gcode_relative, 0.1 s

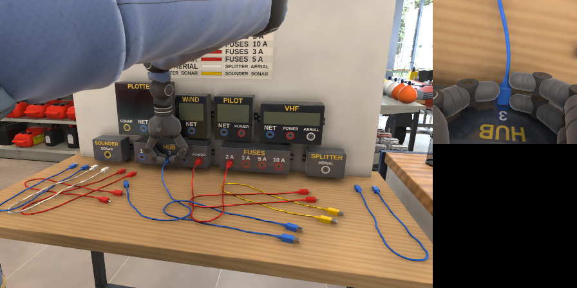R 873 -86 41, 12 2 -99, -12 99 1, 11, tips 0 -18 158, 15 14 159, -15 17 160. Base. Camera -103 -538 413, 93 26 -28, 27 -96 0

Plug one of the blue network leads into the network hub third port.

G91 G1 X-4.9 Y-0.1 Z9.0 A0.0 B0.0 C0.6 S19.4
M100 (thumb) 0.0 -1.7 0.0
M100 (middle) 0.0 1.9 -0.9
